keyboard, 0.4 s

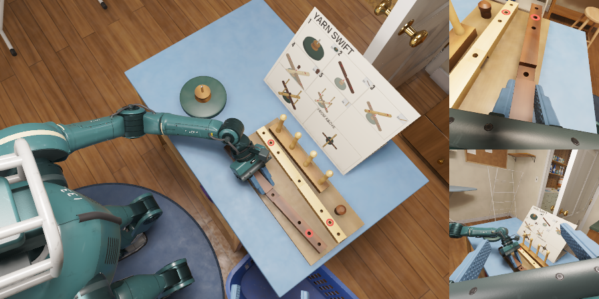R 76 645 -35, 11 10 99, 93 -37 -7, 110. L 125 1030 249, 50 63 -59, -76 0 -65, 30. Base. Camera 1074, 0 94 34, 100 0 0

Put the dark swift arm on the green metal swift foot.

L> r41 x29
